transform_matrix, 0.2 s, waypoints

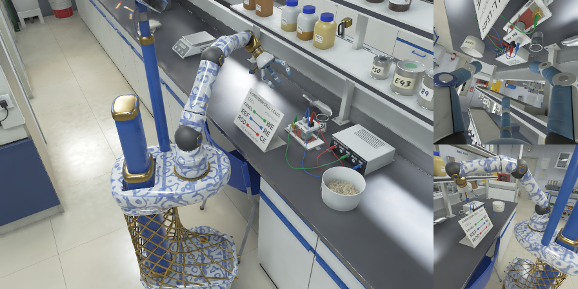R 503 340 1133, 54 -53 -65, 78 61 15, 92, tips 0 -55 147, 47 27 147, -47 27 147. Base. Camera 118 -1221 2022, 3 78 -62, 100 -8 -5
matrix: -0.315 0.780 0.541 0.503 0.593 0.606 -0.530 0.340 -0.741 0.154 -0.653 1.133; gripper: 0.092; thumb: 0.000 -0.055 0.147; index: 0.047 0.027 0.147; middle: -0.047 0.027 0.147
base: 0.000 0.000 0.000

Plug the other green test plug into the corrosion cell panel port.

matrix: -0.317 0.784 0.534 0.488 0.593 0.603 -0.533 0.338 -0.740 0.148 -0.656 1.142; gripper: 0.096; thumb: 0.000 -0.056 0.146; index: 0.049 0.028 0.147; middle: -0.049 0.028 0.147
